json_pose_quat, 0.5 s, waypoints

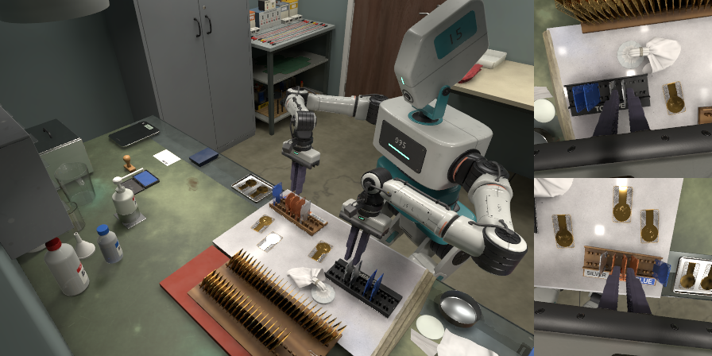R 444 -136 137, 10 4 -99, 34 -94 0, 13. L 428 190 112, 20 7 -98, 41 -91 2, 16. Base. Camera 914 750 942, -30 -74 -60, -92 40 -3
{"right": {"position": [0.444, -0.136, 0.137], "rotation": [0.008, -0.983, -0.173, -0.055], "gripper": 0.013}, "left": {"position": [0.428, 0.190, 0.112], "rotation": [0.012, -0.972, -0.209, -0.104], "gripper": 0.016}, "base": [0.000, 0.000, 0.000]}

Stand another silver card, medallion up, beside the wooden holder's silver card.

{"right": {"position": [0.444, -0.136, 0.175], "rotation": [0.008, -0.983, -0.173, -0.054]}, "left": {"position": [0.429, 0.188, 0.090]}}
